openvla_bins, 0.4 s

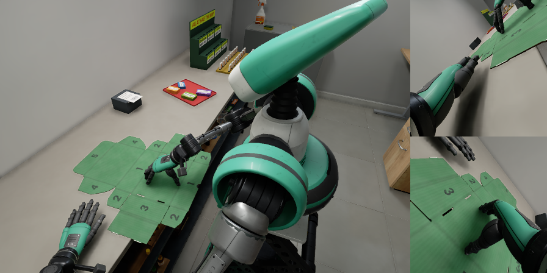R -165 179 927, -6 76 65, -100 -8 0, 96, tips 16 -13 123, 21 106 124, 4 106 126, -13 107 122, -28 104 102. L -382 331 792, -13 38 92, 1 92 -38, 30, tips 56 -104 75, 27 -144 96, 4 -154 102, -18 -145 98, -40 -121 88. Base. Camera 1594, 3 -77 -63

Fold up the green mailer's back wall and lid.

128 128 128 128 128 128 255 129 129 128 128 128 128 128 128 128 128 128 128 128 128 128 106 132 136 134 130 135 80 128 128 128 128 128 130 128 128 128 128 128 128 128 130 130 128 128 128
